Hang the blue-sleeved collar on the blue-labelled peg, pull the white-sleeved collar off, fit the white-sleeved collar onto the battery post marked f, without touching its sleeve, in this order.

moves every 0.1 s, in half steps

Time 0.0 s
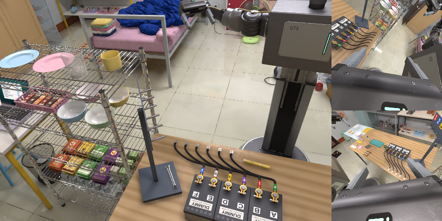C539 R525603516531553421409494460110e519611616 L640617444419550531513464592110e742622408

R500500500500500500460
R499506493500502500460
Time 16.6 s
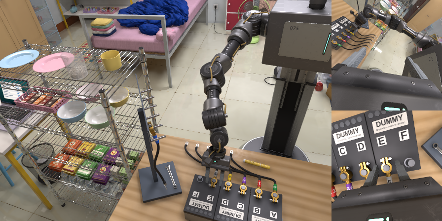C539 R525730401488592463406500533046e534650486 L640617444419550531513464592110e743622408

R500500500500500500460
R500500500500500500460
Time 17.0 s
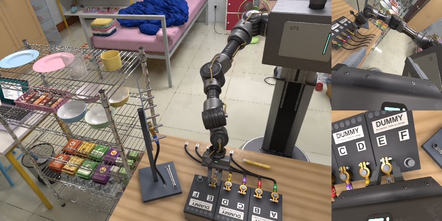C539 R525730401487592463406500533028e534650486 L640617444419550531513464592110e743622408

R500490500
R500480500
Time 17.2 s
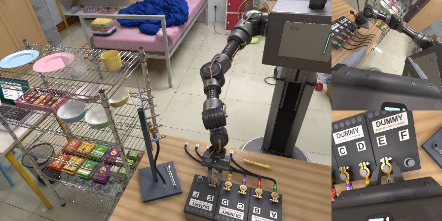C539 R525730401488592464406500533028e534650486 L640617444419550531513464592110e743622408

R500468500
R498458501
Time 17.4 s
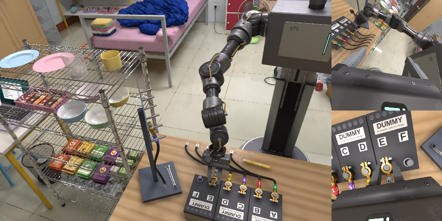C539 R525727401488592464406500533028e533649486 L640617444419550531513464592110e743622408

R490454503
R476456509
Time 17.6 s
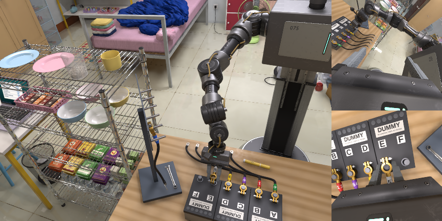C539 R525723402487592463406500533028e532646487 L640617445419550531513464592110e743622408

R450470515
R431490524
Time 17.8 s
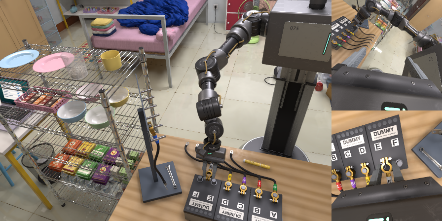C539 R518719403487592463406500533028e529644489 L640617444419550531513464592110e743622408

R438512523
R463526515
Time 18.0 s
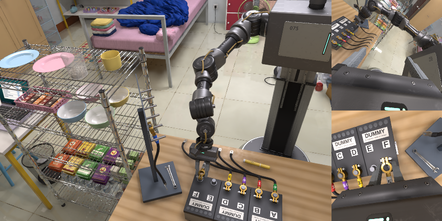C539 R512721406488592463406501533028e527644491 L640617445419550531513464592110e743622408

R485526507501500502500
hold
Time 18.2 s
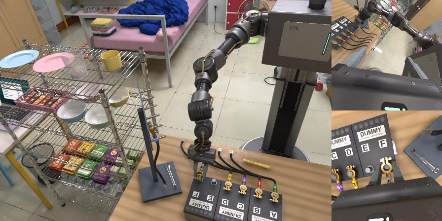C539 R511724406487592463406500533028e527645491 L640617444419550531513464592110e743622408

hold
hold
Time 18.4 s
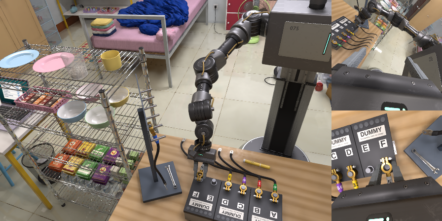C539 R511724406487592464406500533028e527645491 L640617444419550531513464592110e743622408

hold
R498498501
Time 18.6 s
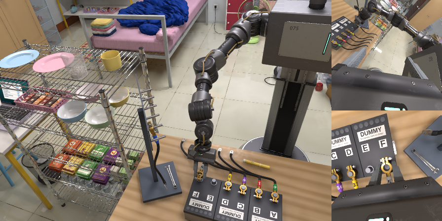C539 R511724406487592464406500533028e527645491 L640617444419550531513464592110e743622408

hold
hold
R501504502
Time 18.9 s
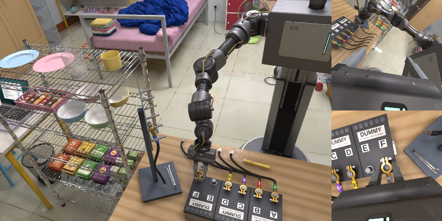C539 R511724406487592464406500533028e527645491 L640617444419550531513464592110e743622408

R501512502
R501518502
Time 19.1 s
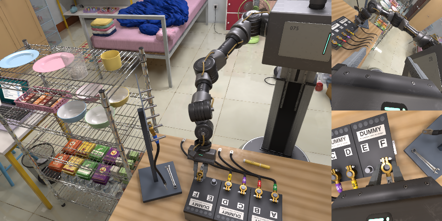C539 R511724406487592464406500533028e527646491 L640617444419550531513464592110e743622408

R500518500
hold
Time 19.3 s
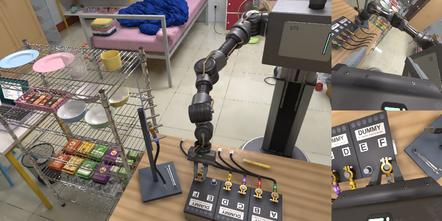C539 R511727406487592464406500533028e528647490 L640617444419550531513464592110e743622408

R500504500
R500500500
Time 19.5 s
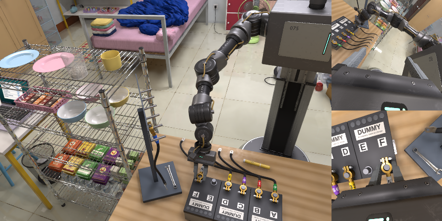C539 R511727406487592464406500533028e528647490 L640617444419550531513464592110e743622408

hold
hold
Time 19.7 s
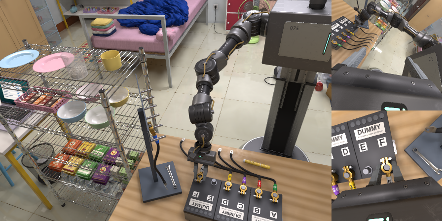C539 R511727406487592464406500533028e528647490 L640617444419550531513464592110e743622408

R500510500
R500520500
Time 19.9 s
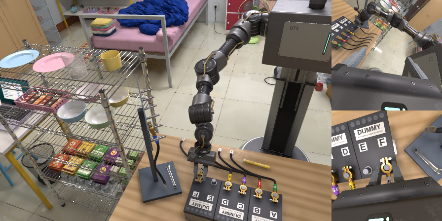C539 R511728406487592464406500533028e529647490 L640617445419550531513464592110e743622408

R500526500
R500528500
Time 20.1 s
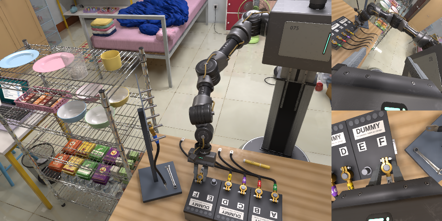C539 R511729406487592463406500533028e529648490 L641617445419550531513464592110e743622408

R500526500
hold
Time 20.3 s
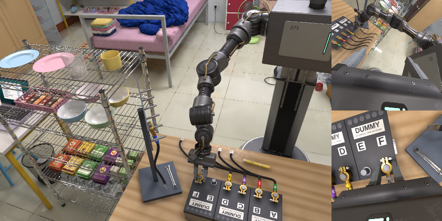C539 R511730406487592463406500533028e530649489 L641617445419550531513464593110e743622408

hold
R501508502
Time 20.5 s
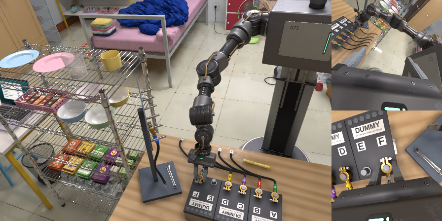C539 R511730406487592463406500533028e530649489 L641617445419550531513464593110e743622408

R501498502
hold
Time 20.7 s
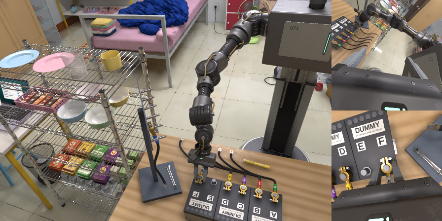C539 R511730406487592463406500533028e529649490 L640617445419550531513464592110e743622408

R500496500
hold
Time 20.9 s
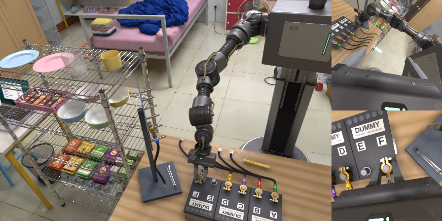C539 R511730406487592464406500533028e529649490 L640617444419550531513464592110e743622408

hold
hold
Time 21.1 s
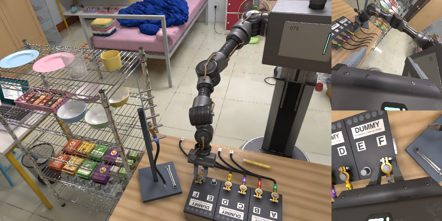C539 R511730406487592464406500533028e530649489 L640617444419550531513464592110e743622408

R500498500500500500522
hold
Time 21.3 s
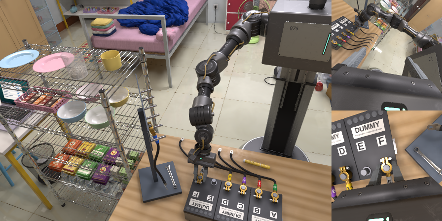C539 R511730406487592464406500533028e530649489 L640617444419550531513464592110e743622408

hold
hold
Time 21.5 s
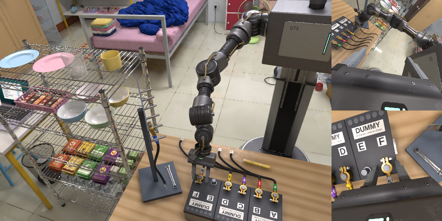C539 R511730406487592464406500533050e530648489 L640617444419550531513464592110e743622408

hold
hold
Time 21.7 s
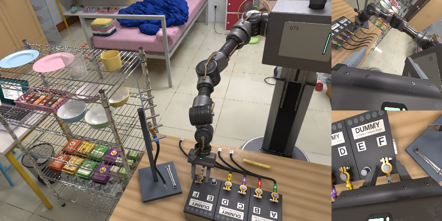C539 R511730406487592464406500533050e530648489 L640617444419550531513464592110e743622408

R501486502
R501464502
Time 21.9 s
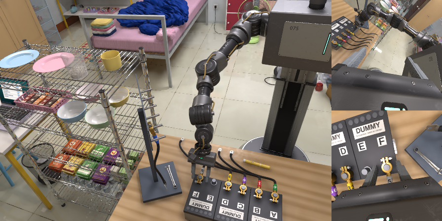C539 R511729406487592464406500533050e529648490 L640617444419550531513464592110e743622408

R508440509
R522430523
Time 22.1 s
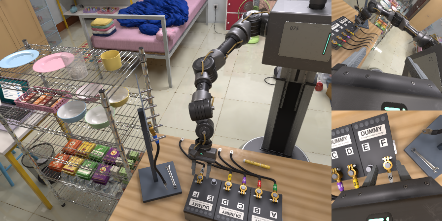C539 R512721407487592464406500533050e526645491 L640617444419550531513464592110e743622408

R532426538
R540430548
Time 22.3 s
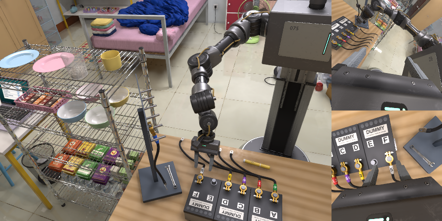C539 R516714412487592463406500533050e521642496 L640617444419550531513464592110e743622408

R540440548
R534452537
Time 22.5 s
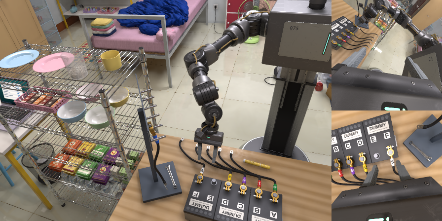C539 R519709415487592463406500533050e517641500 L640617445419550531513464592110e743622408

R523468525
hold
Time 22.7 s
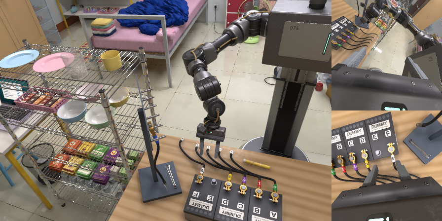C539 R522705418487592463406500533050e516639502 L640617445419550531513464592110e743622408

hold
hold
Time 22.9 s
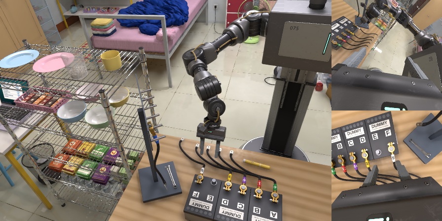C539 R522705418487592464406500533050e516639502 L640617444419550531513464592110e743622408

hold
hold
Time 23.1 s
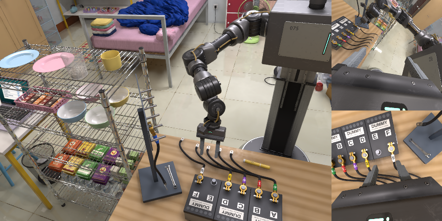C539 R522705418487592464406500533050e516639502 L640617444419550531513464592110e743622408

hold
hold
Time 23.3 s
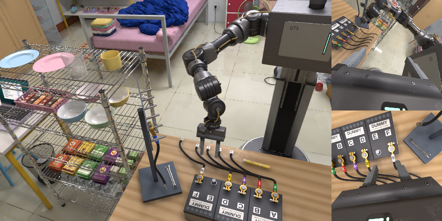C539 R522705418487592464406500533050e516639502 L640617444419550531513464592110e743622408

hold
hold
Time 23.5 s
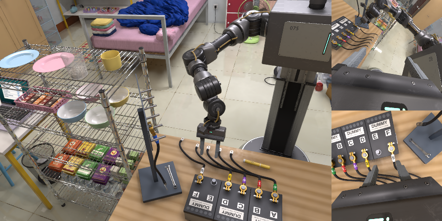C539 R522705418487592464406500533050e516639502 L640617444419550531513464592110e743622408

hold
hold
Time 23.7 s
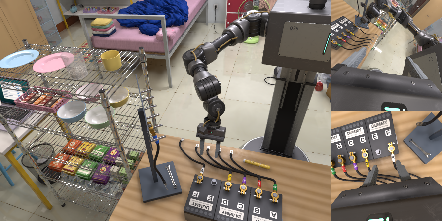C539 R522705418487592464406500533050e516639502 L640617444419550531513464592110e743622408

done
